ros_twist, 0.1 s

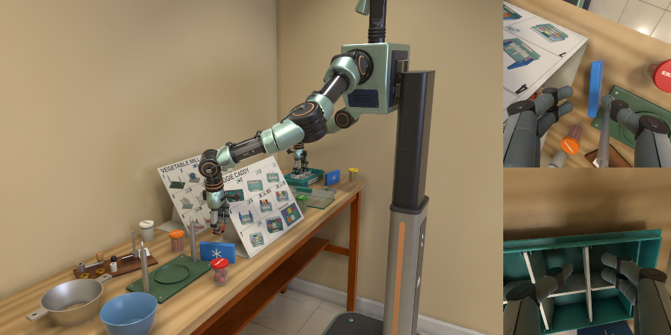R 564 -375 905, -1 -14 -99, -7 -99 14, 37, tips 0 -28 146, 12 27 146, -12 27 147. L 349 624 998, 9 -24 -97, -34 90 -26, 37, tips 0 28 146, 12 -26 146, -12 -26 146. Base. Camera -433 1575 1520, 55 -80 -26, -83 -56 -3

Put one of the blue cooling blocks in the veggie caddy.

right_twist: {linear: {x: -0.017, y: -0.011, z: 0.137}, angular: {x: 0.08, y: 0.02, z: 0.09}}
right_gripper: {position: 0.038}
right_thumb: {thumb_x: 0.000, thumb_y: 0.000, thumb_z: 0.000}
right_index: {index_x: 0.000, index_y: 0.000, index_z: 0.000}
right_middle: {middle_x: 0.000, middle_y: 0.000, middle_z: 0.000}
left_twist: {linear: {x: 0.000, y: 0.000, z: 0.000}, angular: {x: 0.00, y: 0.00, z: 0.00}}
left_gripper: {position: 0.037}
left_thumb: {thumb_x: 0.000, thumb_y: 0.000, thumb_z: 0.000}
left_index: {index_x: 0.000, index_y: 0.000, index_z: 0.000}
left_middle: {middle_x: 0.000, middle_y: 0.000, middle_z: 0.000}
cmd_vel: {linear: {x: 0.000, y: 0.000}, angular: {z: 0.00}}
